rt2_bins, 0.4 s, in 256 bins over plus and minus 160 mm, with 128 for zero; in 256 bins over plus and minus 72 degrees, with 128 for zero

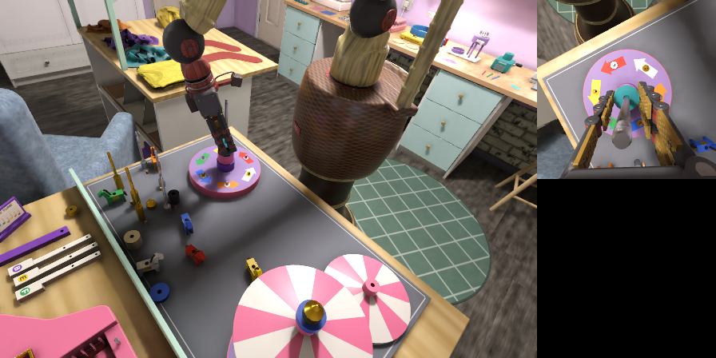R 511 158 128, -31 0 -95, 0 100 0, 38. Camera 638 780 618, -29 -66 -70, -95 29 12

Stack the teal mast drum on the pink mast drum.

0 128 128 126 128 128 128 152
